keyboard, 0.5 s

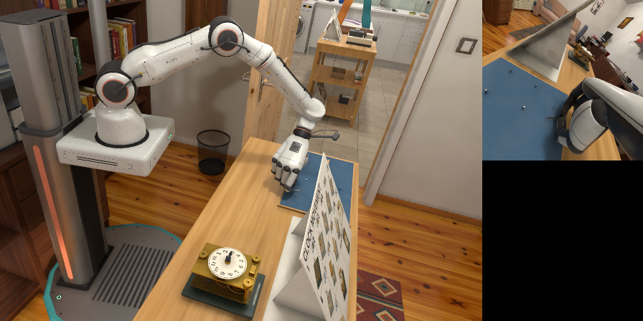R 252 723 957, -3 100 -4, -46 -4 -89, 0, tips 25 51 154, 27 78 156, 9 61 92, -14 58 83, -30 58 75. Base. Camera 1537, 6 54 84, 99 -10 0

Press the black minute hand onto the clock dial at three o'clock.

> r12 thumb 0 2 0 middle 0 2 -1 ring 0 2 -1 little 0 1 -2
